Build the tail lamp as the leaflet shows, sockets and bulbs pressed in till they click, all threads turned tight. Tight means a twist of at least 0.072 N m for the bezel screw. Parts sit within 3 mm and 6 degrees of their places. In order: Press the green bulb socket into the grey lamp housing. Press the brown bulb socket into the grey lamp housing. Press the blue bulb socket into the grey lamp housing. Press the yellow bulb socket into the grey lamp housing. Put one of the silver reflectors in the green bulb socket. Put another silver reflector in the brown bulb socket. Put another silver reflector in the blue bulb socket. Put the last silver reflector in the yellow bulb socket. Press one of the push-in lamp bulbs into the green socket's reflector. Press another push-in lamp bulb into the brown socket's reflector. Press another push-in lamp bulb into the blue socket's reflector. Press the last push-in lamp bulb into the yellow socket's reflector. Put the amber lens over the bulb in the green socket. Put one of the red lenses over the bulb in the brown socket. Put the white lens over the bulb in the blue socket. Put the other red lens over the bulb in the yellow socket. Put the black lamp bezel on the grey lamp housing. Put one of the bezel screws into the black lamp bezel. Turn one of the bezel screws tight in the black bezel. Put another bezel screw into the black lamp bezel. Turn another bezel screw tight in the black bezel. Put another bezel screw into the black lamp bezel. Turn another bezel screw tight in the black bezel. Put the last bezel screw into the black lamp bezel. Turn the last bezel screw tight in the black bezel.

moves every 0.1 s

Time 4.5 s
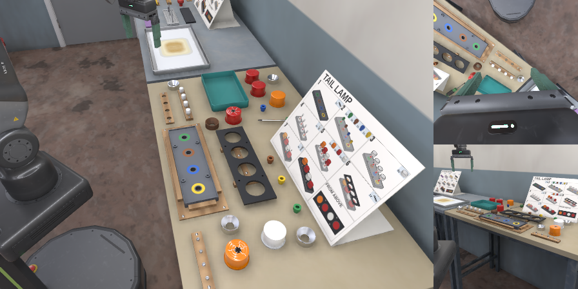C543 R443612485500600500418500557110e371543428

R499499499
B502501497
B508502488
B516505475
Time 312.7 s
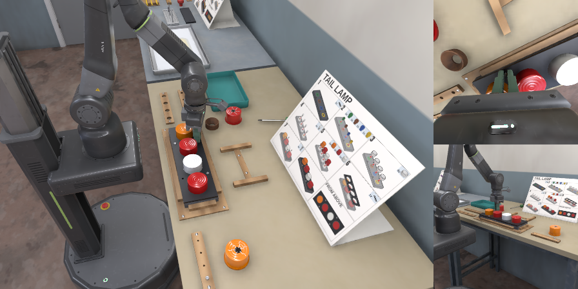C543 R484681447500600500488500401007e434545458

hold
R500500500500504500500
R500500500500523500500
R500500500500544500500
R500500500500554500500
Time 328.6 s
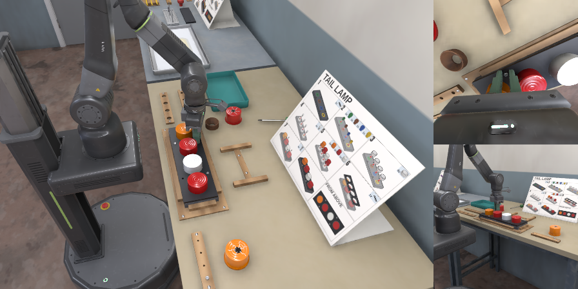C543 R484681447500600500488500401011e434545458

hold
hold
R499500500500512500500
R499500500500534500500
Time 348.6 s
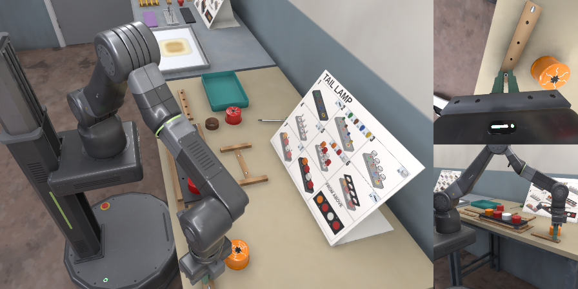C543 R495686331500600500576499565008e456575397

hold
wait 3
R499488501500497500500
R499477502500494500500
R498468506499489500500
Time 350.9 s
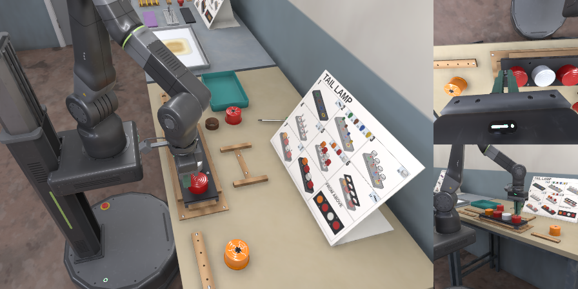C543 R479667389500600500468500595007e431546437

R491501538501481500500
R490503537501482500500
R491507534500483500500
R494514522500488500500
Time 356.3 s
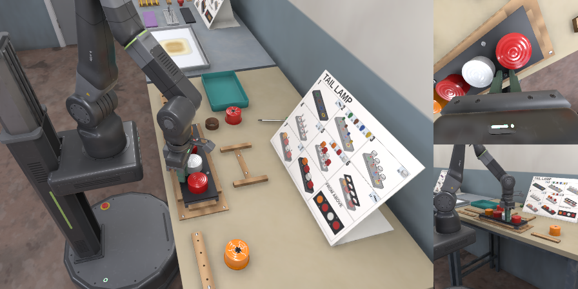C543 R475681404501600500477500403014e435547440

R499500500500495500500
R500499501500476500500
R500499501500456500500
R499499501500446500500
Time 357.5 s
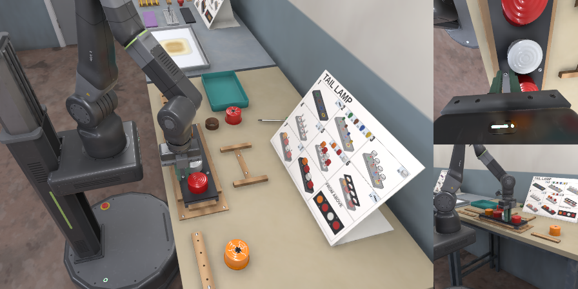C543 R475681405500600500595500531014e435547440

R499500501500444500500
R500499500500444500500
R500499500500444500500
R499499501500444500500
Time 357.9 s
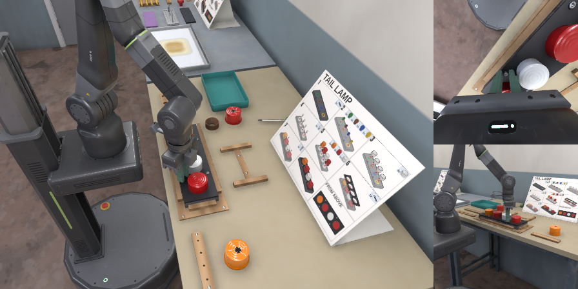C543 R475681404500600500540500591014e435547440

R499499501500444500500
R499500501500444500500
R500500501500444500500
R500500501500444500500
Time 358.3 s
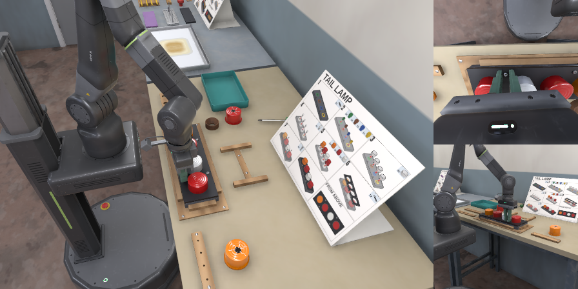C543 R475681405500600501459499591014e435547440

R500499500499444499500
R499499500500444499500
R499499501500444500500
R500500501499444500500
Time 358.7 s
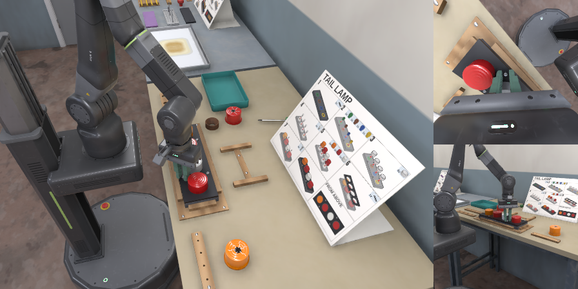C543 R475680405500600500405500531014e435547440

R500500501499444500500
R499499501500444500500
R499499501500444500500
R499499500500444500500
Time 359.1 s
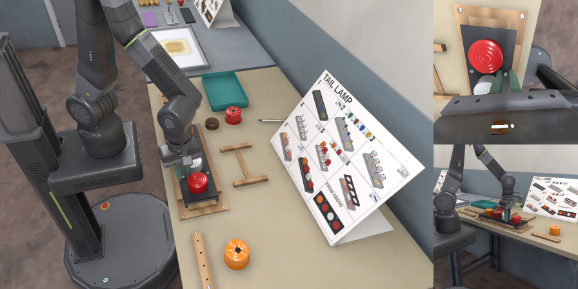C543 R475680405500600500413500450014e435547440

R500500500500448500500
R500500501500467500500
R499500501500488499500
R499499501
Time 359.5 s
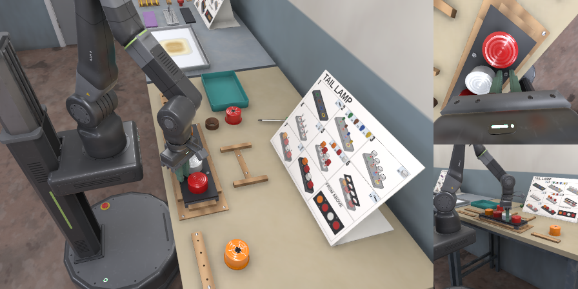C543 R475681405501600500440500420014e435547440

R499499500500500500500
hold
R500500501500500500485
hold
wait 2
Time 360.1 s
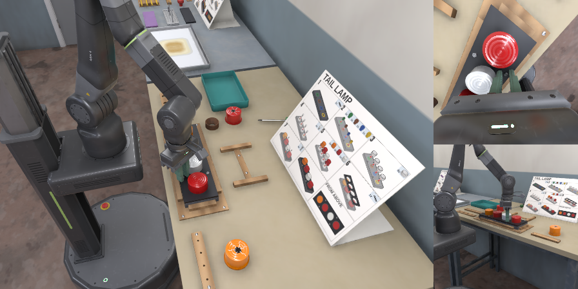C543 R475680405500600500440500420013e435547440

hold
hold
R500499500500504500500
R500500500500523500500
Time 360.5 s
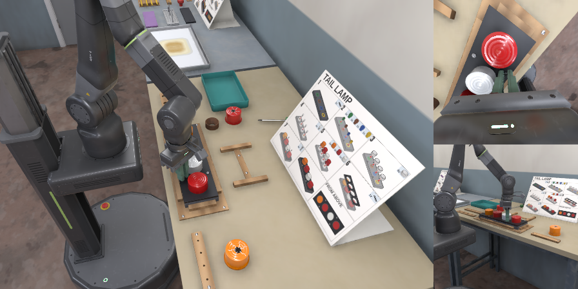C543 R475680405500600500435500424007e435547440

R500500501500544500500
R500500501500554500500
R500500501500556500500
R500500501500556500500
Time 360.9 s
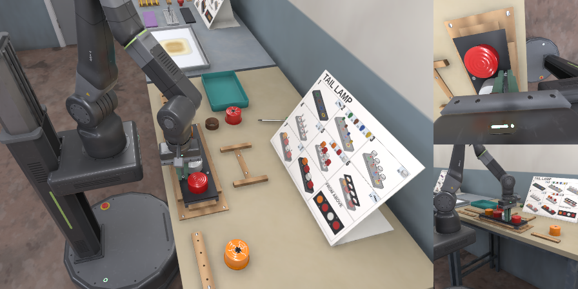C543 R475680405500600500400500493007e435547440

R500500501500556500500
R501500500500556500500
R501500500501556500500
R501500500500556500500
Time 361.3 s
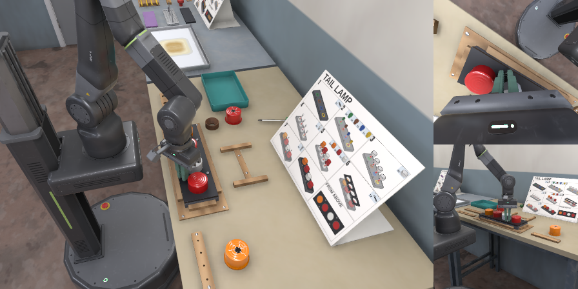C543 R475681405500600500428500570007e435547440

R501500500500556500500
R501500500500556500500
R501500500500556500500
R501500500500556500500
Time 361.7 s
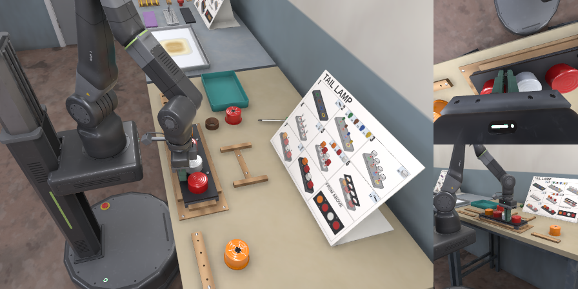C543 R475681405500600500503500600007e435547440

R501500500500556500500
R501500499500556499500
R500500499500556499500
R500500499500557500500
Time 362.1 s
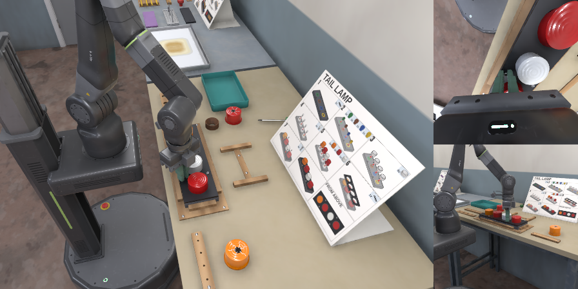C543 R476681404500600500577500564007e435547440

R500500500500557500500
R500500500500556500500
R500500500500556500500
R500500500500556500500
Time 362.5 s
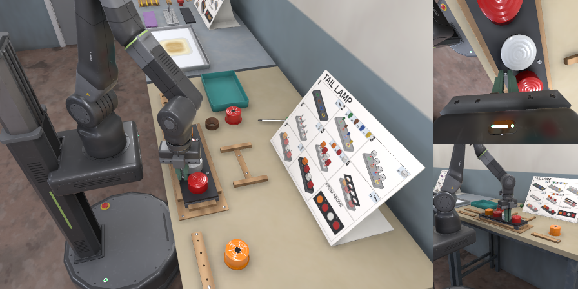C543 R475681404500600501599500486007e435547440

R499500500500556500500
R499500500500556500500
R499500500500556500500
R499500500500556500500
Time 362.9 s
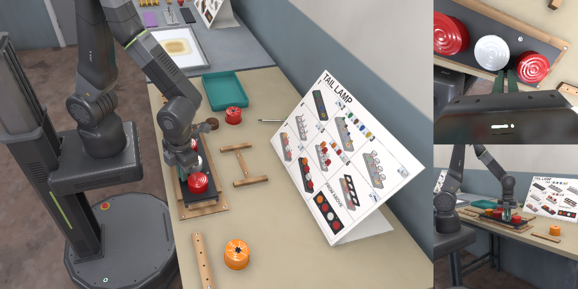C543 R475681404501600501556500417007e435547440

R499500501500556501500
R499500501500556501500
R499500501500552500500
R499500501500533500500
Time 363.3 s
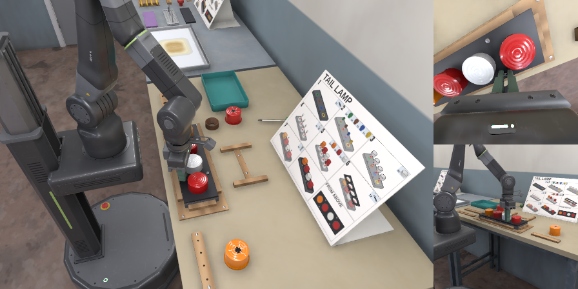C543 R475681405500600500488500401007e435547440

R499500501500512500500
hold
hold
R499500501500500500510
R499500501500500500507
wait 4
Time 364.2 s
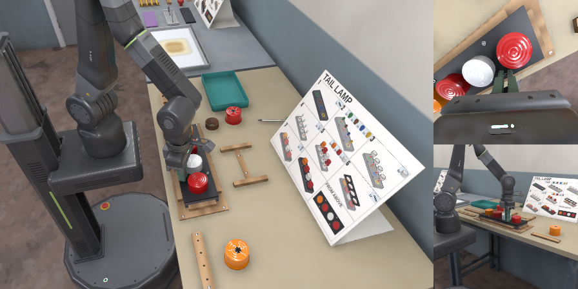C543 R475681405501600500478500403007e435547440

hold
R500500500
R500500500500487500500
R500499500500465500500
